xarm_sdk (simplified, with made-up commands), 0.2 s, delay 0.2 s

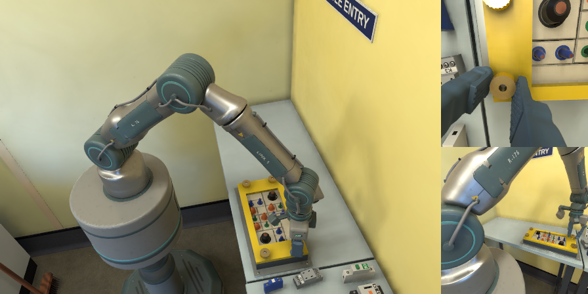R 409 -448 65, 0 0 -100, 61 79 0, 28. Base. Camera 40 -889 973, 27 69 -67, 89 -45 -11
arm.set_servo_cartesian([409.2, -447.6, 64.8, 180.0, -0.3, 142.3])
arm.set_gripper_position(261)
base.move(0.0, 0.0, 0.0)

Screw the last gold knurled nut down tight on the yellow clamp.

arm.set_servo_cartesian([412.4, -460.1, 62.1, 180.0, -0.3, 85.1])
arm.set_gripper_position(1)
base.move(0.2, 0.0, 0.0)
